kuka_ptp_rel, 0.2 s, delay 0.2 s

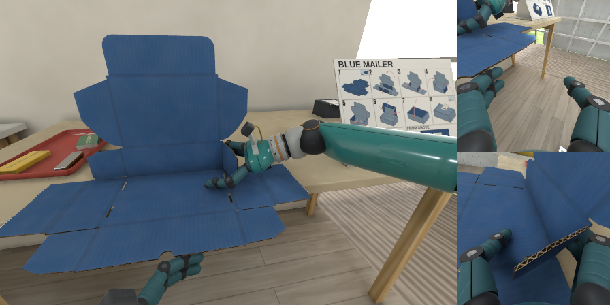R joints 48 33 -36 65 111 -47 -1, 589 -55 825, 30 87 -40, 95 -22 24, 76, tips 0 -45 145, 12 50 146, -12 45 147. L joints 16 38 -54 110 -138 8 -106, 339 -26 776, 45 -85 -27, -88 -47 0, 99, tips 0 59 145, 12 -57 147, -12 -57 146. Torso joints 476. Base. Head -11 26. Camera 197 -18 1060, 88 -17 -44, -19 -98 0

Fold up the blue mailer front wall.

R: GRIP(77.2)
L: PTP_REL {A1 -1.14, A2 -0.48, A3 4.07, A4 4.97, A5 -1.02, A6 6.31, A7 1.70}
L: GRIP(100.0)
